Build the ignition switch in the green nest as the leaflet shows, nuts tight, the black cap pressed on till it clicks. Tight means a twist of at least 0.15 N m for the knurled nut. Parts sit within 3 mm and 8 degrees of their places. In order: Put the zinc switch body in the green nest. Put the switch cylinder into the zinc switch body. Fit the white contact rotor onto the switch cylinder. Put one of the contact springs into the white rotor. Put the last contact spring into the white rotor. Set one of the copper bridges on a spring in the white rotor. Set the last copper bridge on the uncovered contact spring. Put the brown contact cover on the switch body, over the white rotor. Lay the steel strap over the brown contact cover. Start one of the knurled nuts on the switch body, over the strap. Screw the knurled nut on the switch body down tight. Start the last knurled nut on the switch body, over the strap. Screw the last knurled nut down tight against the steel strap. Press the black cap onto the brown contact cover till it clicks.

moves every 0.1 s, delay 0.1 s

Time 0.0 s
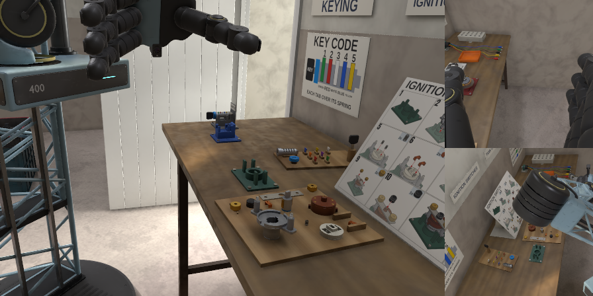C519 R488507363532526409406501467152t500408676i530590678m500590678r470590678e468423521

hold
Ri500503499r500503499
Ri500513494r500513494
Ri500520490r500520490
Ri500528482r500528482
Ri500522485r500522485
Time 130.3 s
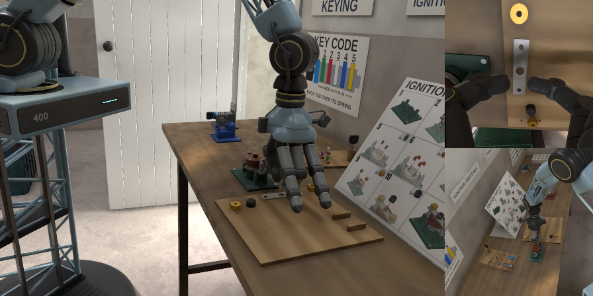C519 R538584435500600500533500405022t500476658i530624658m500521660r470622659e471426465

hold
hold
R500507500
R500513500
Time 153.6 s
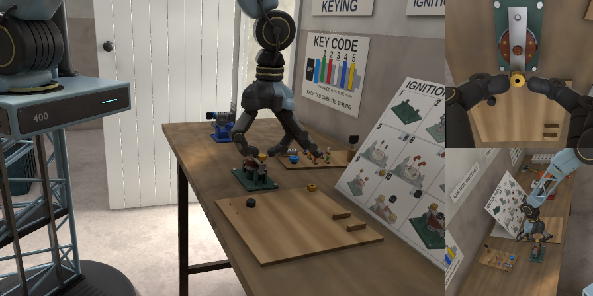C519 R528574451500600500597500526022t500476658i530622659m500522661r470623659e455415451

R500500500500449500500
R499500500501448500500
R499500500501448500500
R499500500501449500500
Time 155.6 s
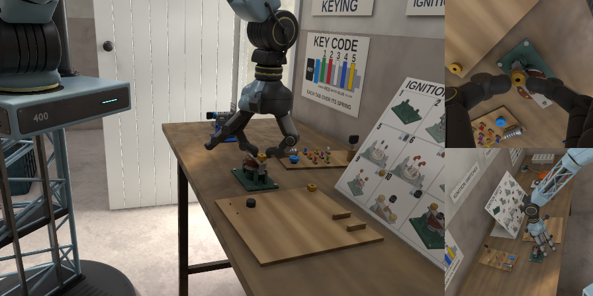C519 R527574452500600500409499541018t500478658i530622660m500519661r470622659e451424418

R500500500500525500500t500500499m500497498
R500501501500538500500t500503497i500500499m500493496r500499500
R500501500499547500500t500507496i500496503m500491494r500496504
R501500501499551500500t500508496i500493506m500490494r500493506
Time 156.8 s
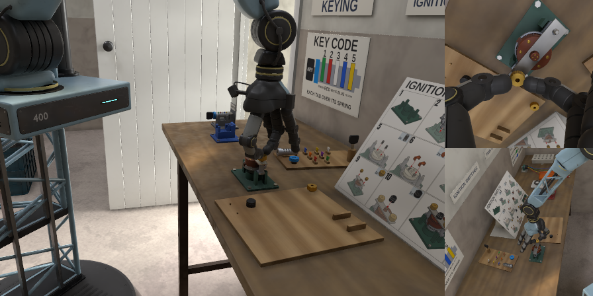C519 R528573451500600500561500579014t500479658i530608670m500516660r470605672e454416445

R500500500499552500500
R500500500499552500500i500498501r500496502
R500500499499552500500i500497502r500496502
R500500500499551500500
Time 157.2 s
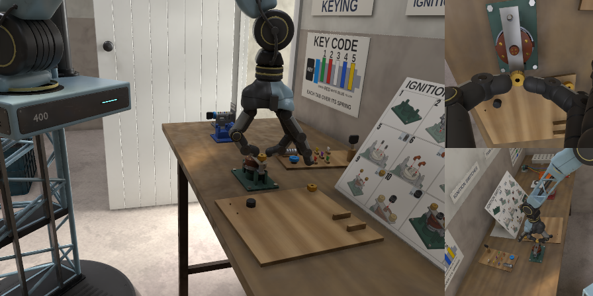C519 R528573451501600500600499504014t500479658i530606671m500516660r470601674e455415455

R500500500499551500500
R499501500500552500500i500499500r500497501
R499501500500552500500
R499501500499552500500
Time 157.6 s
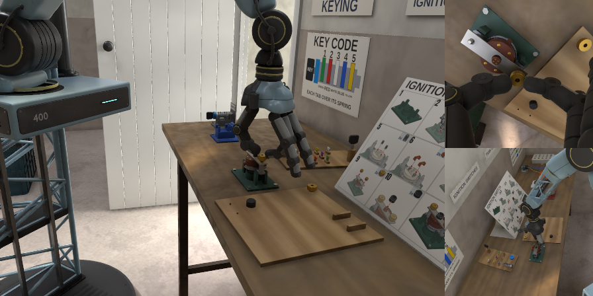C519 R528573451501600500575500434014t500479658i530603673m500516660r470598675e456414464

R500500500499552501500i500497501r500498500
R500500501499552501500i500496502
R500501501499552500500i500495502
R499501501499552500500i500495502
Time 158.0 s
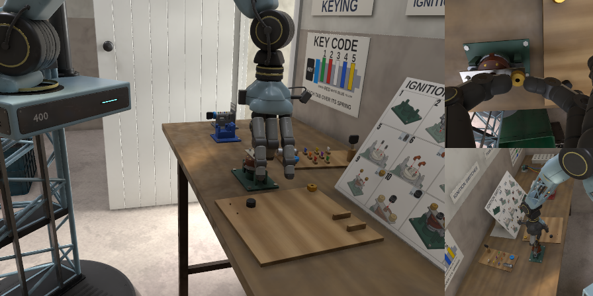C519 R528573451500600500508500400014t500479658i530601674m500516660r470594676e458415474

R499501501499552500500
R500501500499552500500i500497501
R500500501499551500500
R500500501499551500500
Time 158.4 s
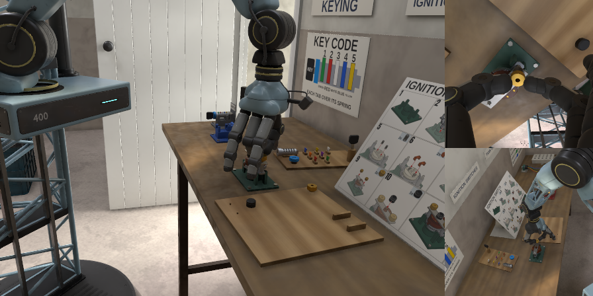C519 R527574451500600500444500417014t500479658i530596675m500516661r470594676e459417484

R500501501499552500500
R500501501499552500500
R500500501500539500500
R500500500500518500500
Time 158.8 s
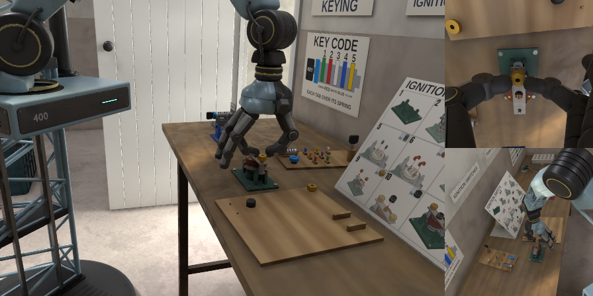C519 R527574452500600500401500488014t500479658i530595676m500516661r470594676e461420494

hold
hold
Rm500489494
Rt500504498m500494497
R500500500500499500500t500499500m500499500
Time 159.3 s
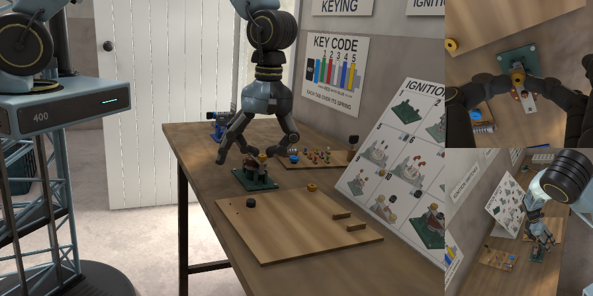C519 R527574452500600500400500504014t500479658i530595676m500516661r470594676e461421496

R500500500500496500500m500501500
R500500500500492500500
R500500500500484500500t500498500m500502500
R500500500500475500500t500498500i500504498m500503500r500504498
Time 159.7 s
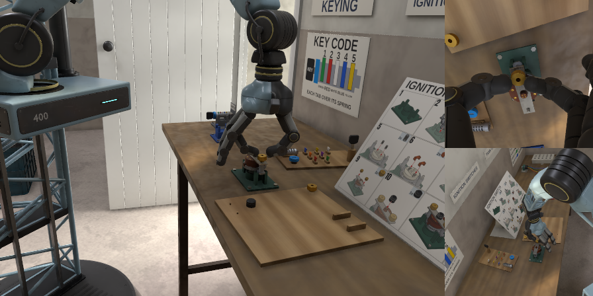C519 R527574452500600500400500495015t500479658i530595676m500517661r470594676e461421496

R500500499501463500500t500496500m500506500
R500500499501453500500t500498500i500511495m500504500r500511495
R500500498501448500500i500515492r500518490
R500500499500448500500i500516490r500516490
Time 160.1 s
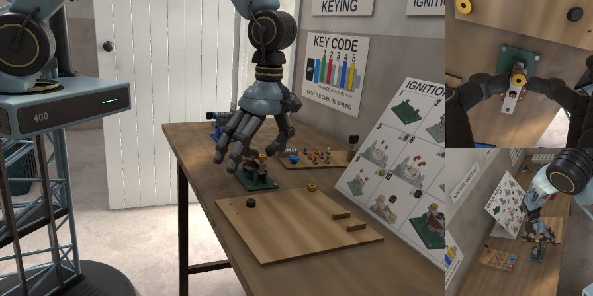C519 R528574451500600500419500441023t500476658i530602673m500522661r470601673e460419488

R500500499500448500500i500516489r500515490
R500500500501448500500i500513490m500500499r500510493
R500499500501448500500i500510493r500507495
R500500500501448500500r500506495
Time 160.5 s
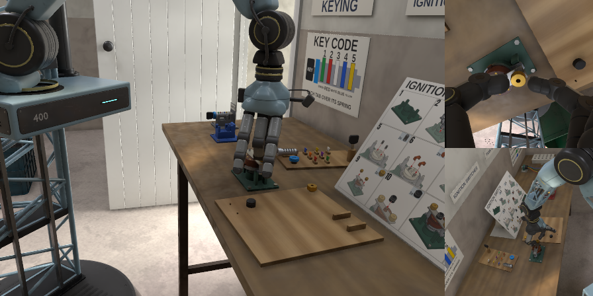C519 R528574451500600499474499403023t500476658i530619662m500522661r470618662e459416478

R500500500501448500500i500503498r500505496
R500500500501448500500t500501500
R501499500501449500500
R500500500501449500500
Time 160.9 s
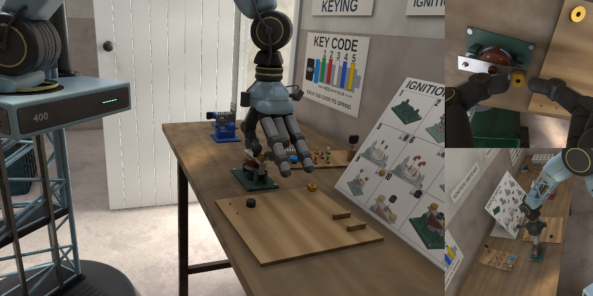C519 R528574451500600499548499413023t500476658i530624658m500522660r470624657e457415469

R500500500501448500500
R500500500501448500500
R500500500501448500500
R500500500501448500500
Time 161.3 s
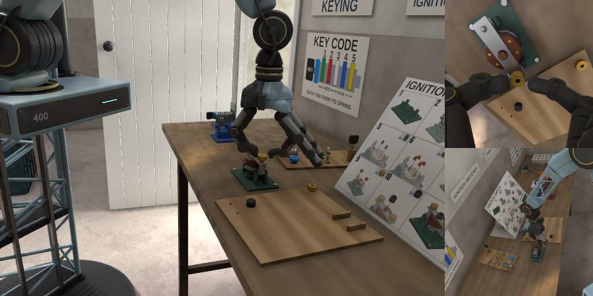C519 R528574451501600500598499480022t500476658i530624657m500522660r470625657e456414459

R500500500501448500500
R500500500501449500500
R499500500501449500500
R499500500501448500500
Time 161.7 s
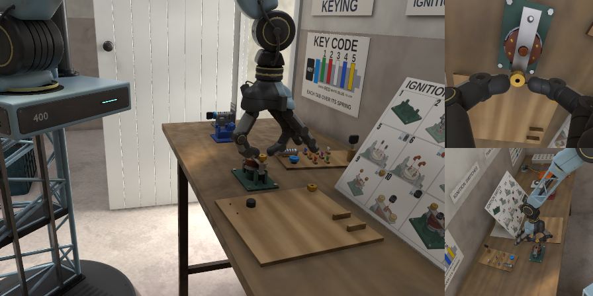C519 R528574452500600500585500553022t500476658i530625657m500522660r470625657e455415449

R499500500501448500500
R500500500501448500500
R500500500501448500500
R499500500501448499500
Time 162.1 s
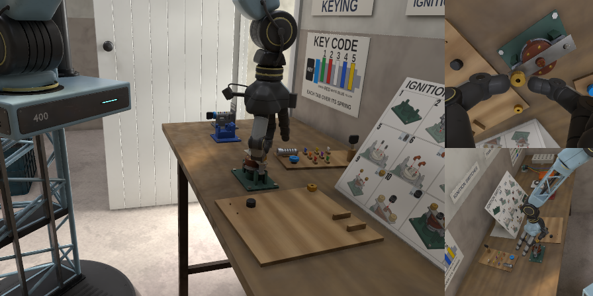C519 R528574452500600501524499597022t500476658i530625657m500522660r470625657e454417439

R499500500501448499500
R499500500500448500500
R499500500500449500500
R499501500501449500500
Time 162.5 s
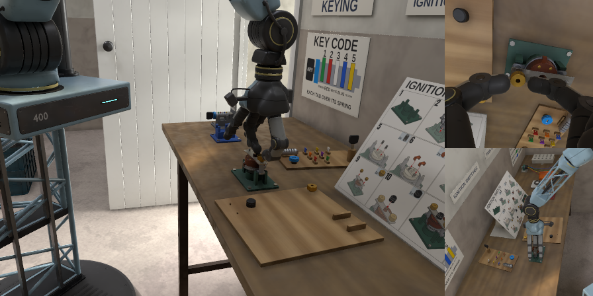C519 R527574452500600500458500591022t500476658i530625657m500522660r470625657e452420428

R499501499501450500500
R500500500501461500500
R500500500500481500500
hold
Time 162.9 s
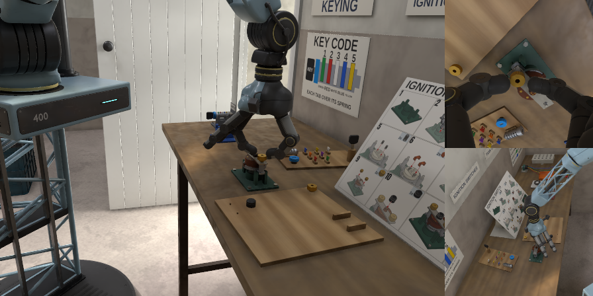C519 R527574451499600500410499543022t500476658i530625657m500522660r470625657e451425418

hold
hold
R500499501500502499500t500503500m500497500
R500499501500503499500t500505500m500495500
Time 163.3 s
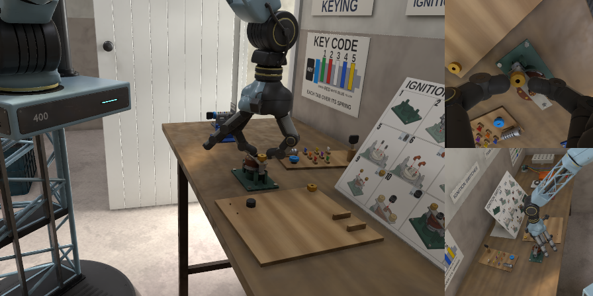C519 R527574451499600500408499539022t500476658i530625657m500522660r470625657e451425417

R500499501500505500500
R500500500500508500500t500499500m500495500
R500500500500516500500m500495500
R500500500500525500500t500500499m500499500
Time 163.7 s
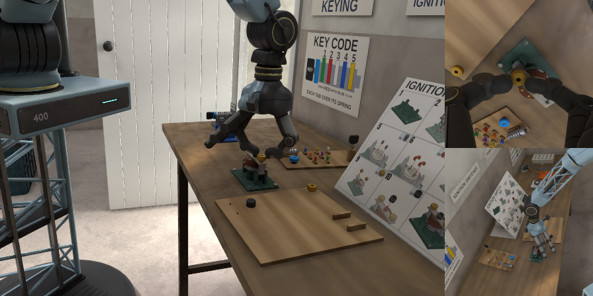C519 R527574452500600500413500548015t500479658i530625657m500517660r470625657e451424419

R501500500499537500500t500503498i500497502m500496498r500497502
R501500500499547500500t500506497i500493506m500493495r500493506
R501499501499551500500t500508496i500493506m500490494r500493506
R501499500500552500500i500492506r500492506
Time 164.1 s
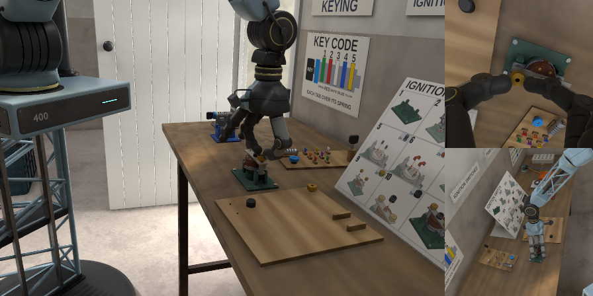C519 R527574452500600500453500589014t500479658i530621660m500516660r470621660e452421427

R501500499500552500500i500492506m500488494r500492506
R500500499499552500500i500492506r500492506
R500499500499552501500i500492505r500492505
R500499500499552501500t500508496i500492505r500492505
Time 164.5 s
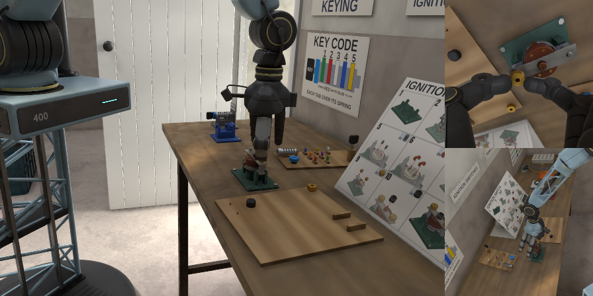C519 R528574452500600500519500598014t500479658i530613667m500516660r470613666e453417438

R501500499499552500500i500492505r500492505
R500500500499552500500i500492505r500492505
R500500500500551500500i500493504r500492505
R500500500500551500500
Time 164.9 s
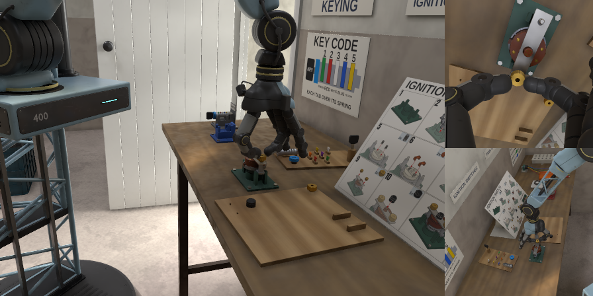C519 R528574451500600500587501550014t500479658i530602673m500516660r470602673e455416448

R500500500499552500500
R500500500499552500500
R500500500499552500500i500498501r500500499
R500500500499552500500
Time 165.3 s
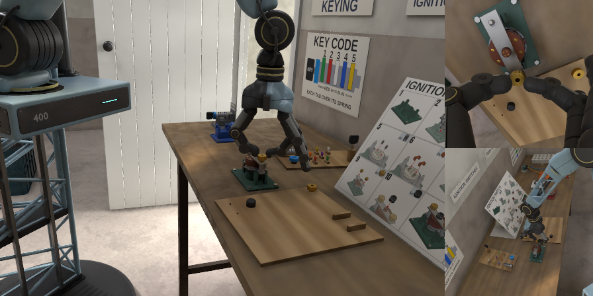C519 R528574451500600500599500485014t500479658i530599675m500516660r470598676e456415456

R500500500499552500500
R499500500499552500500r500497501
R499501500499552500500
R499501500499552500500
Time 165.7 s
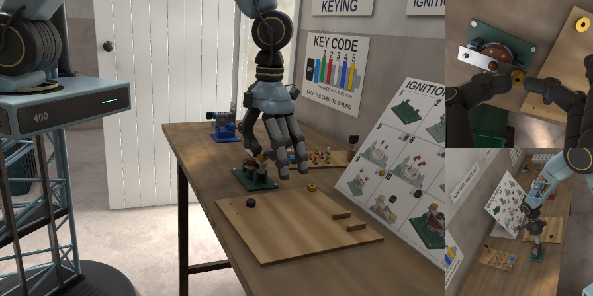C519 R528574451500600500553500415014t500479658i530597676m500516660r470597675e457415466

R500500500499551500500
R500500501500552500500
R500500501500552500500
R500500501499552500500
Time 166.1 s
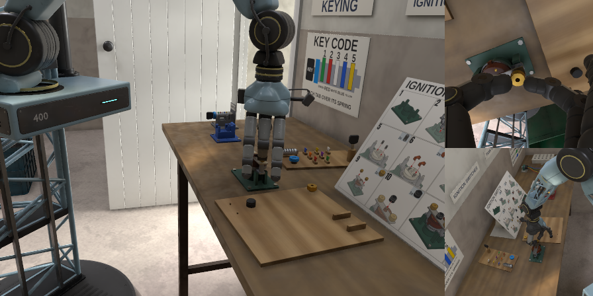C519 R528574451500600501479501402014t500479658i530597676m500516660r470595676e458416475

R500501501499552500500
R499501501499552500500
R500500500499552500500
R500500501499552501500
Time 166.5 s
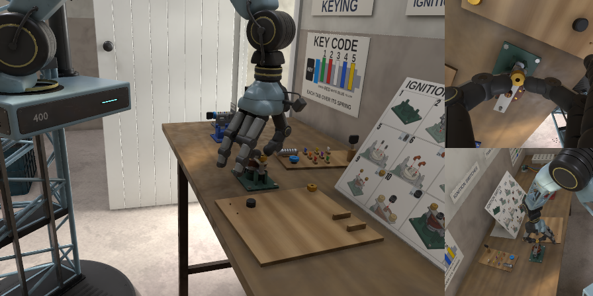C519 R527574451501600500423501436014t500479658i530597676m500516660r470595676e459418485

R500500501500551500500
R500500500500538500500
R500501500500518500500
hold
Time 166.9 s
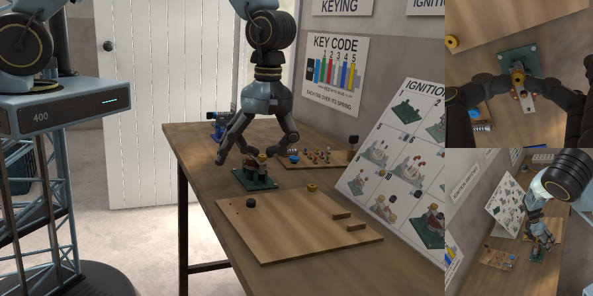C519 R527574452501600501400501500014t500479658i530597676m500516660r470595676e461421495

R500500500
Ri500499500m500489494
Rt500504498m500494497
R500500500500499500500t500499500i500501500m500499500
R500500500500497500500i500501500m500501500
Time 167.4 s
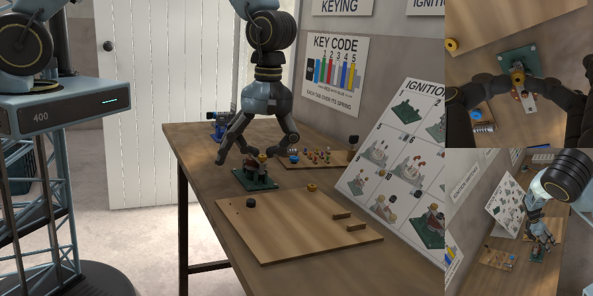C519 R527574452500600501400500504014t500479658i530596676m500516660r470595676e461421495

R500500500500495500500
R500500500500488500500t500498500m500502500
R500500499500479500500t500497500m500502500
R500500499500467500500t500496500m500504500
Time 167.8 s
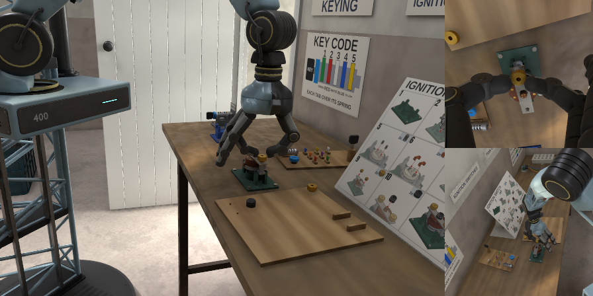C519 R527574452500600500400500491016t500478658i530598676m500518661r470595676e461420494

R500500499500456500500t500498500i500513492r500514493
R500500499501450500500i500515491r500520489
R500499499501448500500i500516490r500522486
R500500499501448500500i500515489r500516489
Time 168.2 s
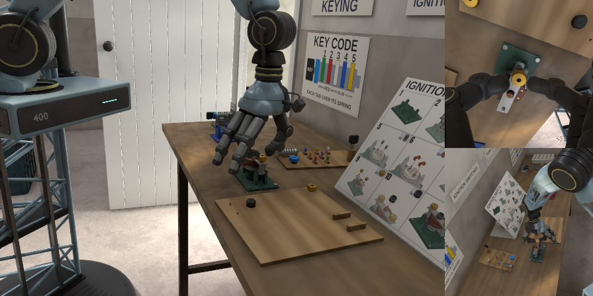C519 R528574451500600500426500433022t500476658i530609669m500521661r470609669e460418486

R500500500501448500500t500501500i500513490r500512491
R500500500501448500500r500507494
R500499500501448500500r500503497
R500500500501448500500i500502498r500501499
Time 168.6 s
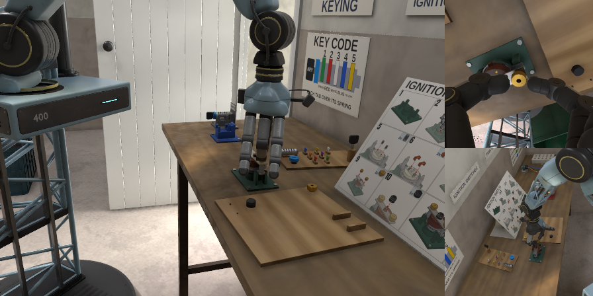C519 R528574451500600500494500400022t500476658i530624658m500521661r470623659e459416476

R501500500501448500500
R501500499501448500500
R500499500501448500500i500502498r500504496
R500499500501448500500i500503497
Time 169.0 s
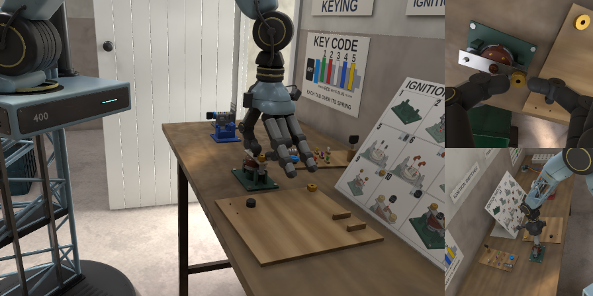C519 R528574451499600500565500424022t500476658i530622659m500521661r470622659e457415466

R500500500501449500500
R500500500501449500500r500504496
R500500500501448500500r500503497
R500500500501448500500
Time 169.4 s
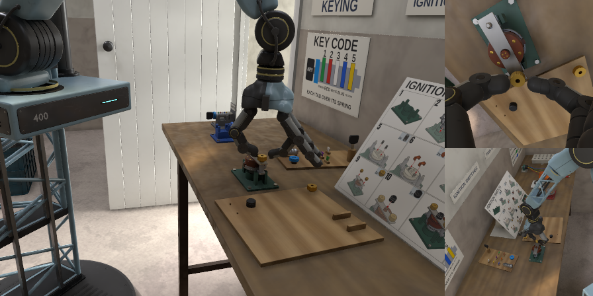C519 R528574451499600500598500481022t500476658i530622659m500521661r470621660e456415457

R500500500501448500500
R499500501501448500500
R499500501501448500500r500503497
R500500500501448500500
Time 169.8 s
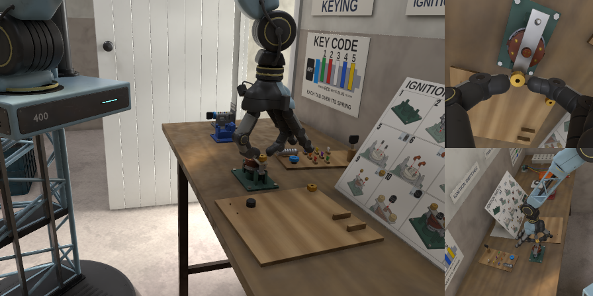C519 R528574452500600499584501555022t500476658i530622659m500521661r470621661e455416448

R500500500501449500500
R499500500501449500500r500503497
R499500500501448500500
R499500500501448500500r500503497
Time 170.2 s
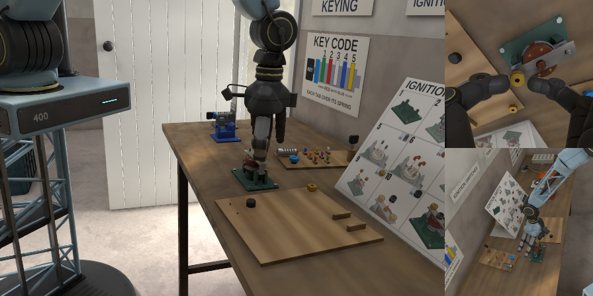C519 R528574452500600500513500599022t500476658i530622659m500521661r470619662e454417438

R499500500501448500500r500503497
R499500500501448500500r500506494
R499500500501449499500
R499501500501450499500
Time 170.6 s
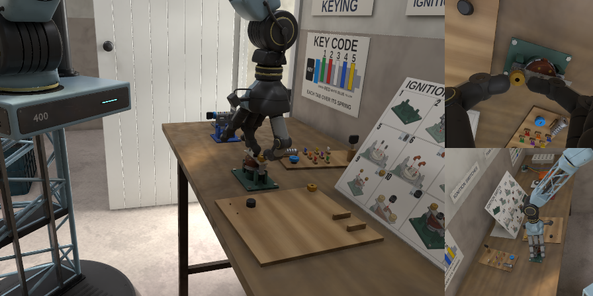C519 R527574452500600500448500585022t500476658i530622659m500521661r470617663e452421427

R499500500500455500500
R500500500500472500500
hold
hold
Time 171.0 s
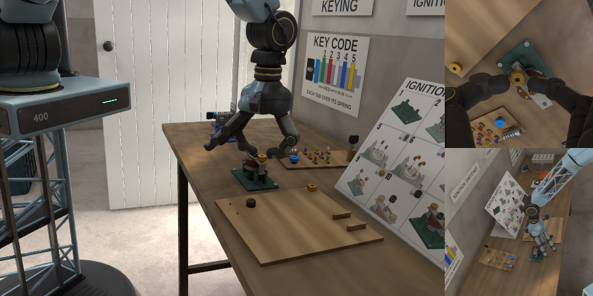C519 R527574452500600500408500539022t500476658i530622659m500521661r470619662e451424418

hold
R501501499t500502500i500502498m500497500
R501501499500502500500t500505500m500494500
R500501500500505500500
